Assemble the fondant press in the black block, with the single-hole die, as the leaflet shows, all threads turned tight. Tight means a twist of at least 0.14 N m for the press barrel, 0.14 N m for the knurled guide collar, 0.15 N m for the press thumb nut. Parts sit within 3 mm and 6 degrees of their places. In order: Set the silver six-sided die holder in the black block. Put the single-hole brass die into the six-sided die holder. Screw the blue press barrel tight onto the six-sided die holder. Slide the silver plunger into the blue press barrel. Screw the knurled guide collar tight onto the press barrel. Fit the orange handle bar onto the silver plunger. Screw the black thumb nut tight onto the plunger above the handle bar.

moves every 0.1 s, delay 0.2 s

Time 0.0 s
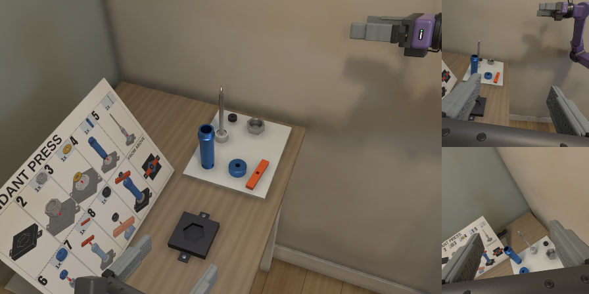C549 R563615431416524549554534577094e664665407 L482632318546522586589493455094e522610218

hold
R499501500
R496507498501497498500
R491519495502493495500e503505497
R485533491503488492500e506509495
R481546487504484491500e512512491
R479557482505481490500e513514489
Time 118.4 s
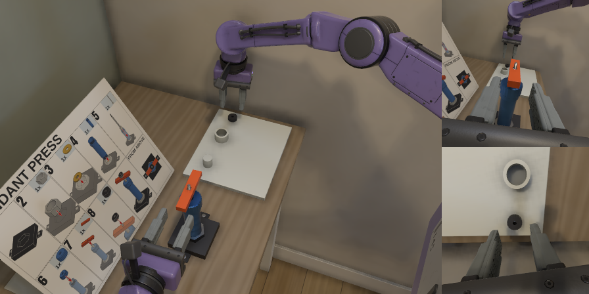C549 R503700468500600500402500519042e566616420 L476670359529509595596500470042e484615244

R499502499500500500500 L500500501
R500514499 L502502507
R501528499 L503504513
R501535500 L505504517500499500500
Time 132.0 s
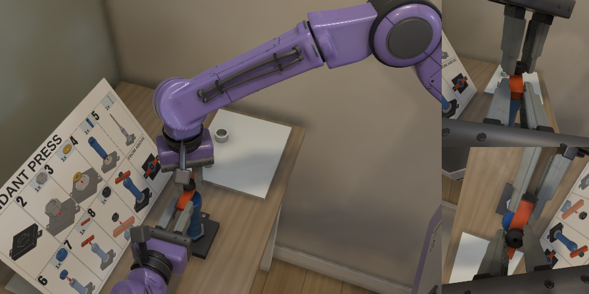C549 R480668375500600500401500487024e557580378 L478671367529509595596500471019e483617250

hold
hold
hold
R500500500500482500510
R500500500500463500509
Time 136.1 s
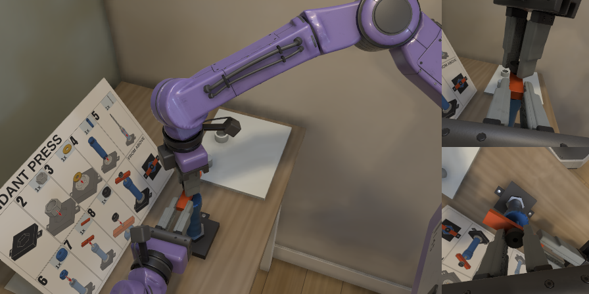C549 R480668375500600500535500406024e558588395 L478671367529509595596500471019e483617250

R500500500500570500500
R500500500500570500500
R500500500500570500500e498492476
R500500500500569500500
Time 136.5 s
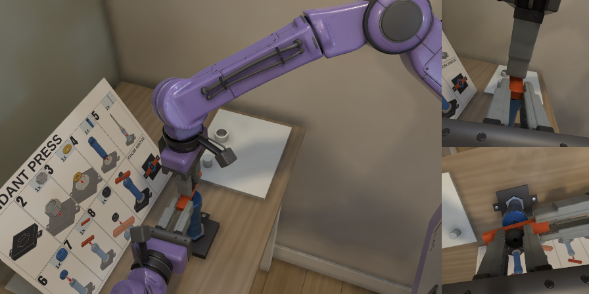C549 R480668375500600500452500412024e558583387 L478671367529509595596500471019e483617250

R500500500500565500500
R500500500500556500500
R500500500500537500500
hold
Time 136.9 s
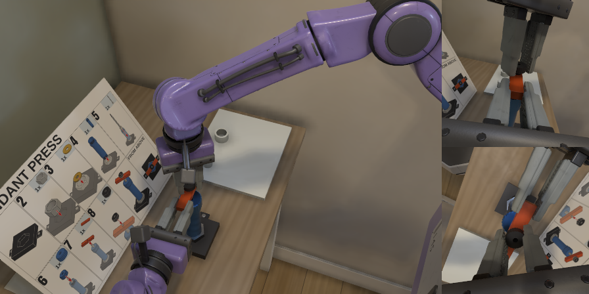C549 R480668375500600500402500478024e557580378 L478671367529509595596500471019e483617250

hold
hold
hold
R500500500500482500510
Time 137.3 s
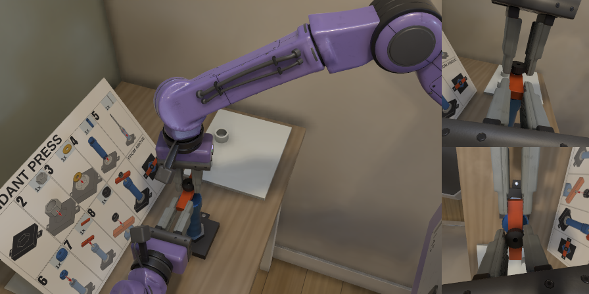C549 R480668375500600500401500511024e557580374 L478671367529509595596500471019e483617250

R500500500500463500508
R500500500500444500500e501505522
R500500500500436500500
R500500500500431500500
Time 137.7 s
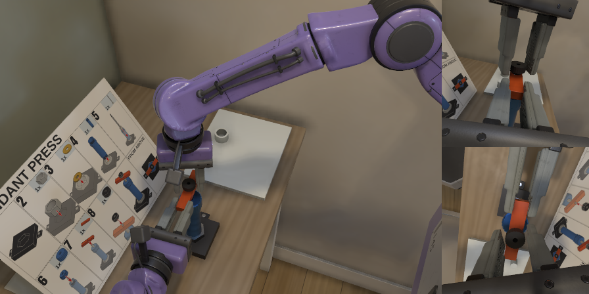C549 R480668375500600500401500484032e557580376 L478671367529509595596500471019e483617250

R500500500500430500500e501509526
R500500500500430500500
R500500500500430500500
R500500501500430500500e501514524
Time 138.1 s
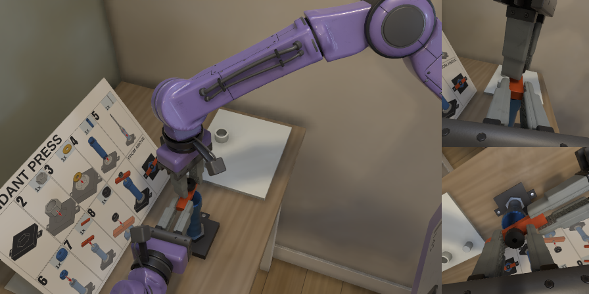C549 R480668375500600500446500416032e557583385 L478671367529509595596500471019e483617250

R500500500500430500500
R500500500500430500500
R500500500500430500500e501517520
R500500500500430500500
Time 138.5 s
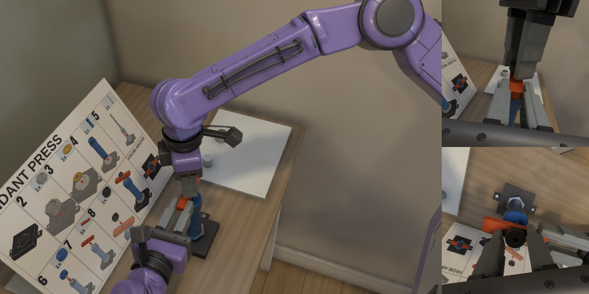C549 R480669375500600500529500404032e557587393 L478671367529509595596500471019e483617250

R500500500500430500500
R500500500500430500500e500519516
R501500500500430500500
R501500500500430500500
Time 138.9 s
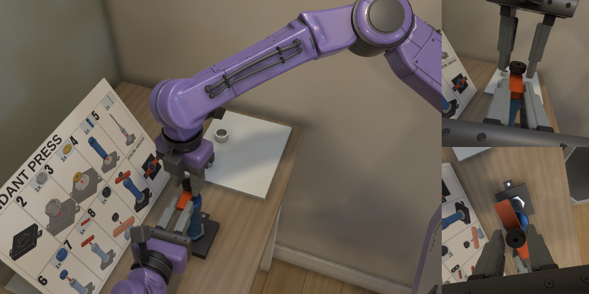C549 R480669375500600500592500460032e557593400 L478671367529509595596500471019e483617250

R500500500500430500500e500521513
R500500500500430500500
R500500500499431500500
R500500500500436500500e499520509
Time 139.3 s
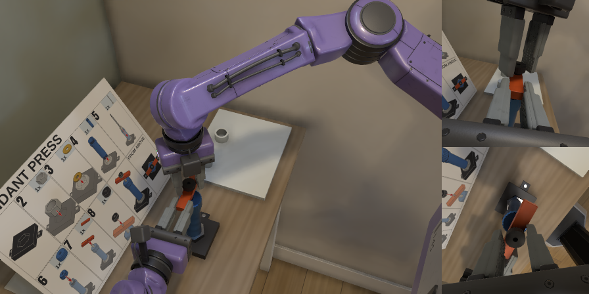C549 R480668375500600500590500543032e557600405 L478671367529509595596500471019e483617250

R500500500500447500467
R500500500500482500500
R500500500500519500500
R500500499500549500500
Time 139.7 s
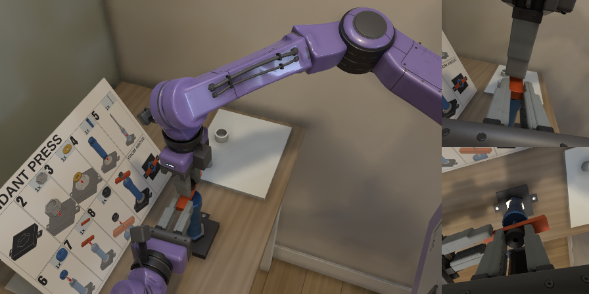C549 R480668375500600500538500593025e557607408 L478671367529509595596500471019e483617250

R500500499500563500500e501484493
R500500499500569500500
R500500500500570500500
R500500500500570500500
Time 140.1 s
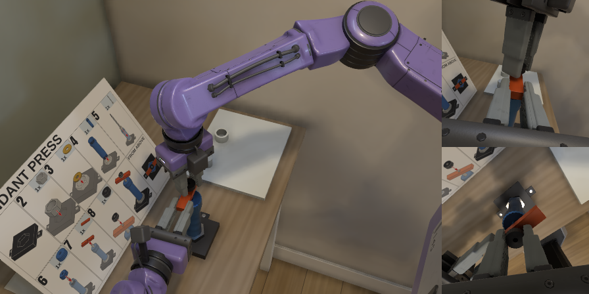C549 R480668375500600500581500558024e557603406 L478671367529509595596500471019e483617250

R500500500500570500500e501481488
R500500500500571500500
R500500500500571500500
R500500500500570500500e500482483
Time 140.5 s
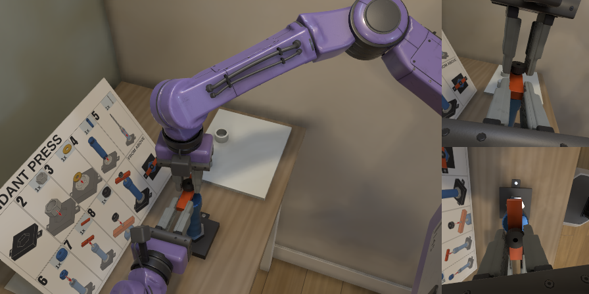C549 R480668375500600500597500476024e557596402 L478671367529509595596500471019e483617250

R500500500500570500500
R500501500500570500500
R500501500500570500500e499485480
R500501500501570500500
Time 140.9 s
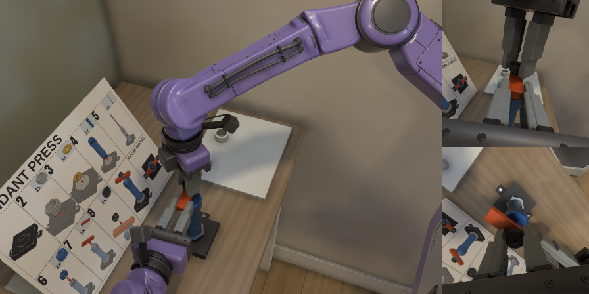C549 R480668375500600500545500411024e558590397 L478671367529509595596500471019e483617250

R499501500501570500500
R499501500500570500500e499489477
R500501500500570500500
R500501500500570500500
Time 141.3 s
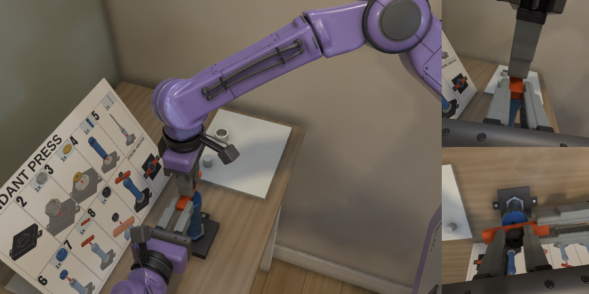C549 R480669375500600500461500408024e558584389 L478671367528509595596500471019e483617250

R500501500500569500500
R500501500500565500500
R500501500500556500500e498497481
R500500500500537500500
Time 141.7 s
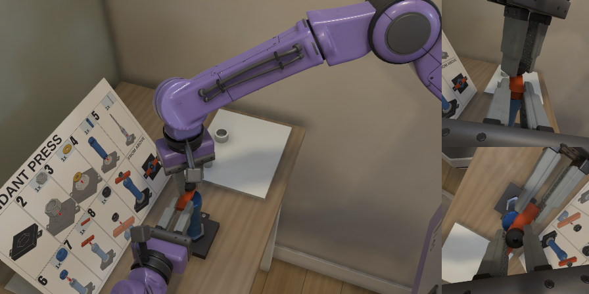C549 R480669375500600500405500469024e557581380 L478671367528509595596500471019e483617250

hold
hold
hold
hold
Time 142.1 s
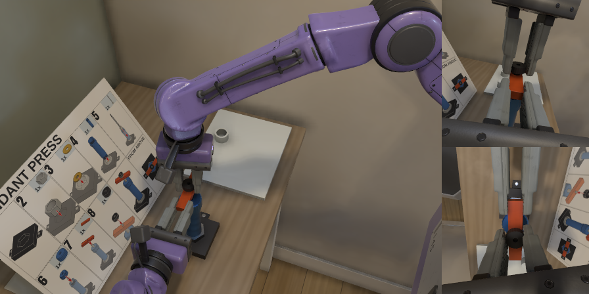C549 R480669375500600500401500510024e557580375 L478671367529509595596500471019e483617250

R500500500500482500510
R500500500500463500508
R500500500500444500500
R500500500500436500500e501507525
R500500500500431500500
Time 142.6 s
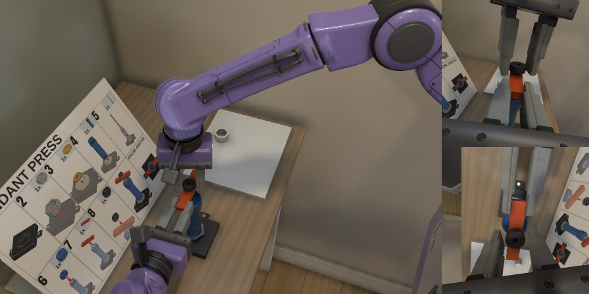C549 R480669375500600500400500492032e557580377 L478671367529509595596500471019e483617250

R500500500500430500500
R500500500500430500500
R500500500500430500500e501513524
R500500500500430500500
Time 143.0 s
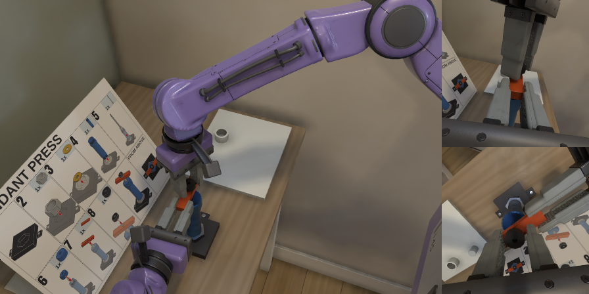C549 R480669375500600500437500422032e557583385 L478671367529509595596500471019e483617250

R500500501500430500500
R500500501500430500500e500516522
R500500500500430500500
R500500499500430500500
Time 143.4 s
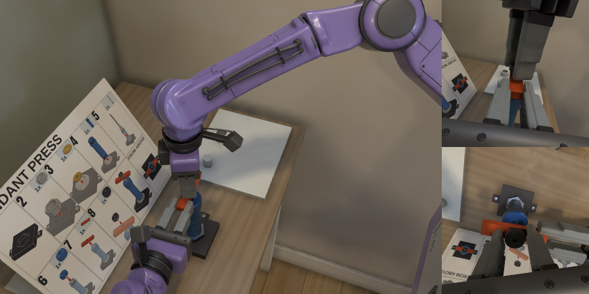C549 R480669375500600500518500402032e558587393 L478671367529509595596500471019e483617250

R500500500500430500500e501519518
R500500500500430500500
R500500500500430500500
R500500500500430500500e500519513
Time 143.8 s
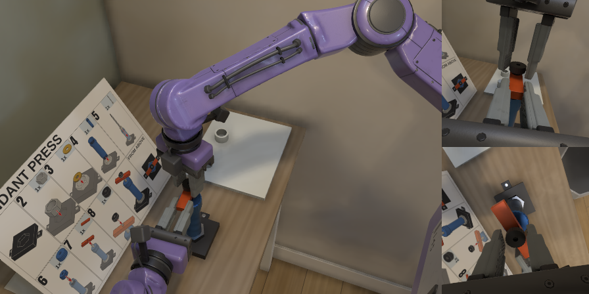C549 R480669375500600500587500450032e557593400 L478671367529509595596500471019e483617250

R501500500500430500500
R501500500499430500500
R500500500499431500500e500521511
R500500500500436500500
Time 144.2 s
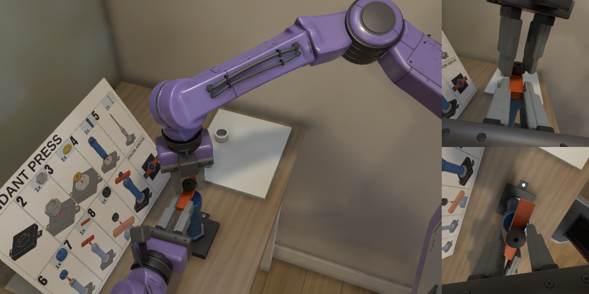C549 R480669375500600500594500533032e557600405 L478671367529509595596500471019e483617250

R500500500500447501467
R500500500500482500500
R500500499500519500500e500496498
R500500499500549500500
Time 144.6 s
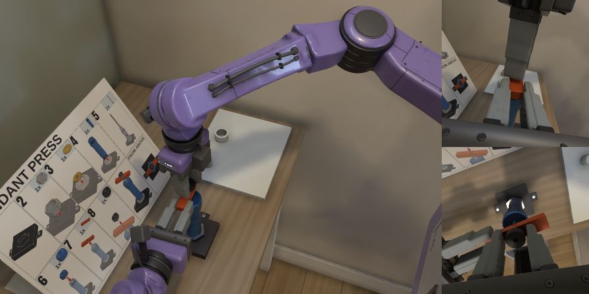C549 R480669375500600500543500590024e557607408 L478671367529509595596500471019e483617250

R500501499500563500500
R500501500500569500500e501481491
R500501500500570500500
R500501500500570500500
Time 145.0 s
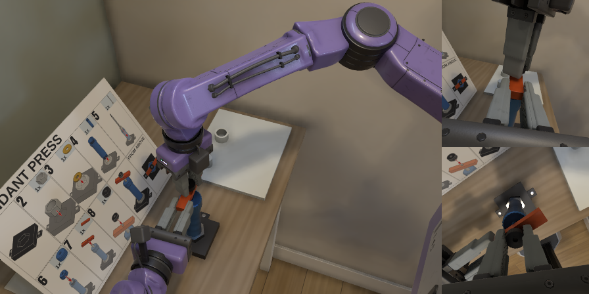C549 R480669375500600500575500567024e557603407 L478671367529509595596500471019e483617250

R500501500500570500500e501482488
R500501500500570500500
R500501500500571500500
R500501500500571500500e500482483
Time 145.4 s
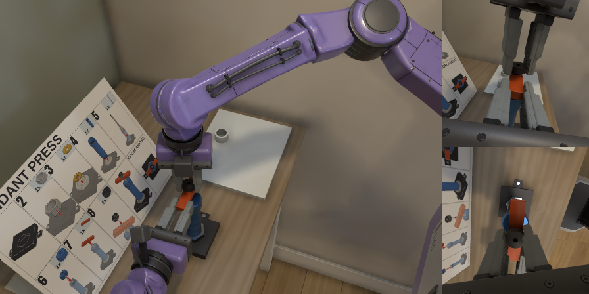C549 R480669375500600500599500487024e557596402 L478671367529509595596500471019e483617250

R500501500500570500500
R499501500500570500500
R499501500500570500500e499485479
R499501500501570500500
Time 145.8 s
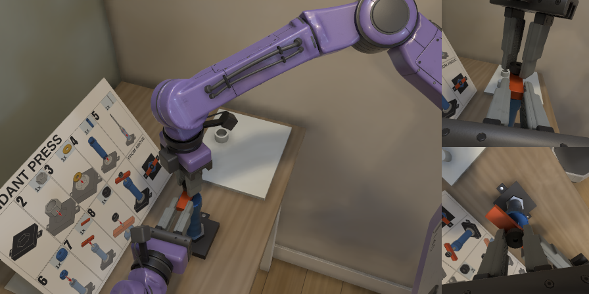C549 R480669375500600500554500416024e558590397 L478671367529509595596500471019e483617250

R500501500501570500500
R500501500500570500500e499488477
R500501500500570500500
R500501500500570500500
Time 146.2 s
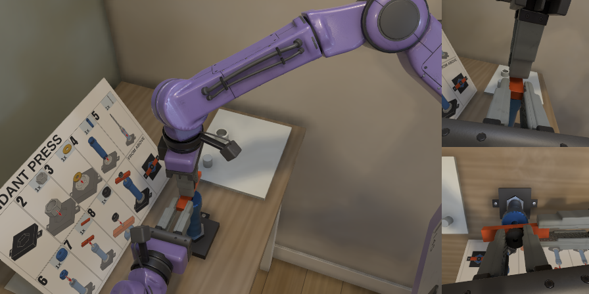C549 R480669375500600500472500404024e558584389 L478671367528509595596500472019e483617250

R500501500500569500500e498493476
R500501500500564499500
R500501500500556499500
R500501500500537500500
